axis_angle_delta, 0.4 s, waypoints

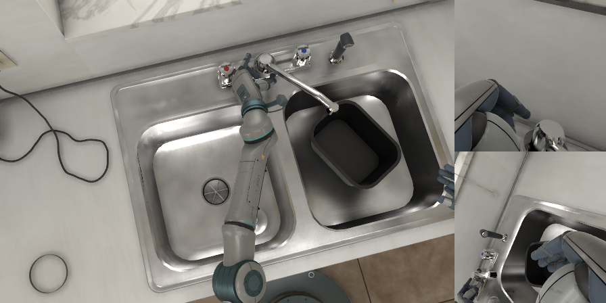R 411 -291 254, 66 73 -18, 48 -60 -64, 93, tips 15 -10 122, 21 103 119, 4 105 123, -13 105 119, -28 101 98. L 846 -53 59, 52 -64 -56, -83 -54 -16, 41, tips 15 -6 122, 15 -89 122, 6 -36 87, -9 -32 78, -18 -32 70. Camera 432 169 1133, 20 -6 -98, -31 -95 0

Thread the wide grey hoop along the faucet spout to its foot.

right position: 0.0 0.0 0.0
left position: -7.0 11.7 5.3; rotation: -0.13 0.21 0.97 9.4; gripper: 6.3; thumb: 0.0 1.6 0.0; index: 0.0 -1.4 -0.4; middle: 0.0 0.0 0.0; ring: 0.0 0.0 0.0; little: 0.0 0.0 0.0
